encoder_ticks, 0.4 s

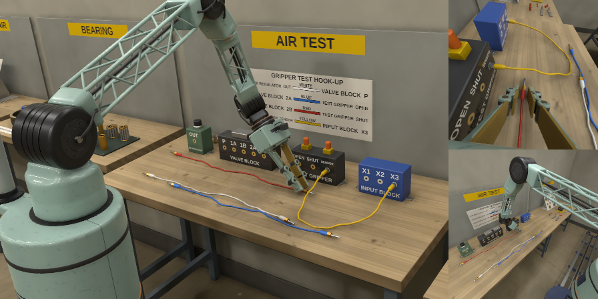R joints -6 68 87 127 -47 -35, 870 -109 32, -4 -60 -80, -100 7 0, 25. Torso joints 321. Base. Camera -595 -1039 909, 70 60 -38, 62 -78 -10
1978,2822,3037,3490,1513,1650,25,321,0,0,2048

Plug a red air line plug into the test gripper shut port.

1979,2822,3040,3484,1519,1656,25,321,0,0,2048
